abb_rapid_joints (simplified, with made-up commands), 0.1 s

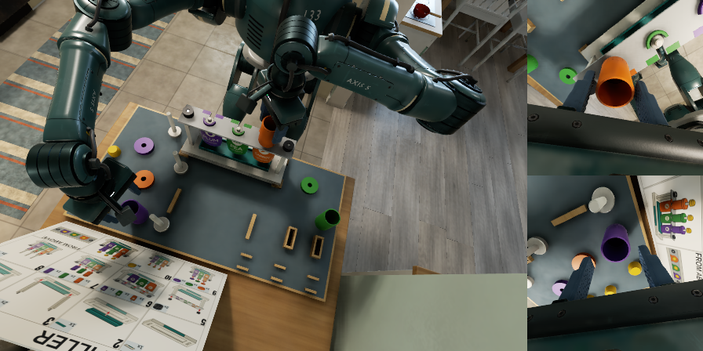R joints 101 17 -107 43 -72 90 -56, 626 -200 871, -2 0 -100, 98 -18 -2, 62. L joints 109 25 -83 106 110 -99 -145, 378 53 966, 0 0 -100, -75 -66 0, 54. Torso joints 251. Base. Camera 702 63 1416, -41 2 -91, -28 95 14
T_ROB_R: MoveAbsJ [101.3,17.2,-106.9,42.6,-72.3,89.8,-56.3], v10, fine, tool0;
T_ROB_R: g_MoveTo 62.1;
T_ROB_L: MoveAbsJ [108.7,25.4,-83.4,105.8,110.2,-99.0,-145.5], v10, fine, tool0;
T_ROB_L: g_MoveTo 54.5;
Set_torso [250.7];
Set_base [0.0,0.0,0.0];

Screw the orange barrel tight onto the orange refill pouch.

T_ROB_R: MoveAbsJ [101.2,17.3,-107.0,42.8,-72.3,89.6,-56.2], v10, fine, tool0;
T_ROB_L: MoveAbsJ [111.3,25.5,-86.6,106.0,111.8,-96.6,-120.3], v150, fine, tool0;
Set_torso [252.4];
Set_base [0.0,-0.1,0.0];
